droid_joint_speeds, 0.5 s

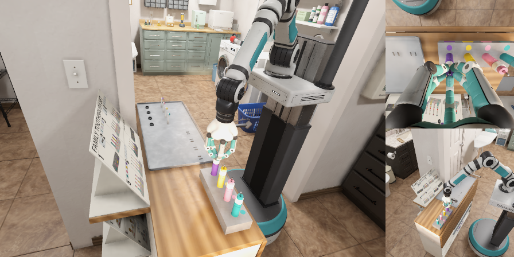R joints -33 43 92 0 45 2, 546 322 140, 0 0 -100, 85 52 0, 14, tips 0 -15 147, 15 -5 146, 9 12 147, -9 12 146, -15 -5 146. Torso joints 814. Base. Camera 902 851 632, -35 -77 -53, -93 37 9

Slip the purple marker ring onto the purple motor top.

[0.00, 0.03, 0.00, 0.00, -0.03, 0.00, 1.00, 0.000, 0.000, 0.000, 0.000, 0.000, 0.000, 0.000, 0.000, 0.000, -0.002, -0.002, 0.000, -0.002, 0.001, 0.001, 0.000, 0.000, 0.000, 0.000]
